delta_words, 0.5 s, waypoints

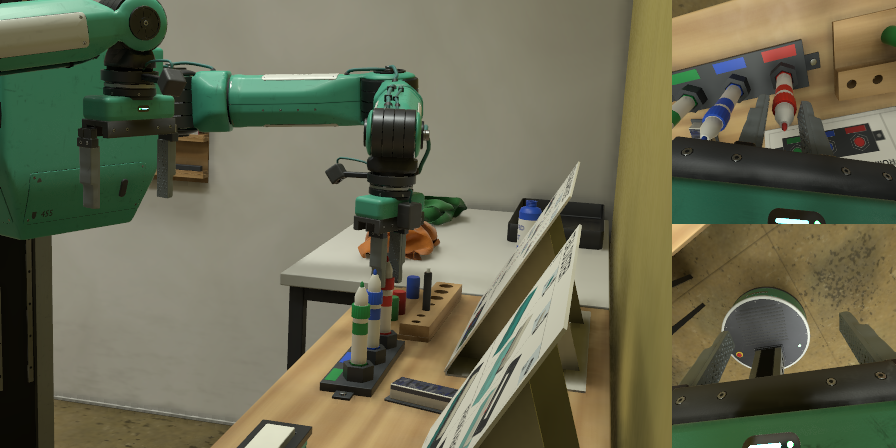R -250 197 1196, 0 100 0, -59 0 -81, 110. L 87 335 1376, 0 100 0, 63 0 78, 31. Base. Camera 453, 1 19 98, 100 -4 0

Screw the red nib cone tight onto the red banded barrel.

R right 0 L near 1 ccw 19 open 2 B500500500
